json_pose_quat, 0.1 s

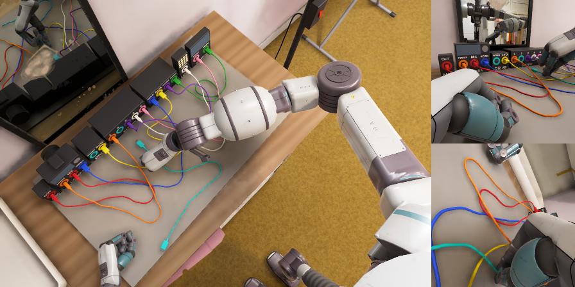R 748 28 33, 50 -2 -86, 8 100 3, 0, tips 22 51 154, 25 67 156, 8 54 86. L 586 273 8, 15 -60 -79, -96 11 -26, 0, tips 47 -78 126, 30 -53 81, 8 -50 80. Base. Camera 374 84 1095, 22 -22 -95, -70 -71 0
{"right": {"position": [0.748, 0.028, 0.033], "rotation": [0.260, 0.043, 0.965, 0.003], "gripper": 0.000, "thumb": [0.022, 0.051, 0.154], "index": [0.025, 0.067, 0.156], "middle": [0.008, 0.054, 0.086]}, "left": {"position": [0.586, 0.273, 0.008], "rotation": [0.141, 0.599, -0.732, 0.294], "gripper": 0.000, "thumb": [0.047, -0.078, 0.126], "index": [0.030, -0.053, 0.081], "middle": [0.008, -0.050, 0.080]}, "base": [0.000, 0.000, 0.000]}

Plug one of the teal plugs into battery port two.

{"right": {"position": [0.729, 0.030, 0.032], "rotation": [0.259, 0.042, 0.965, 0.002], "thumb": [0.022, 0.061, 0.151], "index": [0.026, 0.054, 0.152], "middle": [0.009, 0.054, 0.082]}, "left": {"position": [0.586, 0.273, 0.007], "rotation": [0.141, 0.599, -0.732, 0.293], "thumb": [0.046, -0.080, 0.126], "middle": [0.007, -0.050, 0.079]}}
